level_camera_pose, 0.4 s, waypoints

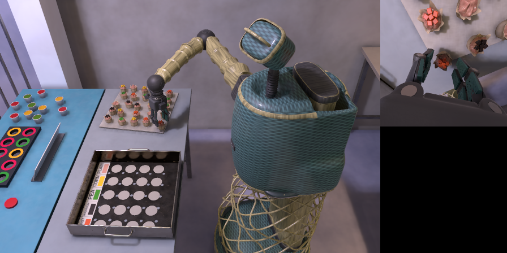R -220 1188 1445, -1 100 -1, 79 1 62, 54. Base. Camera 1261, -3 65 76, 100 5 0
R445797611499600499579501562054 B500500500

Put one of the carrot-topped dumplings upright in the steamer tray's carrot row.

R445804611499600499578501563054
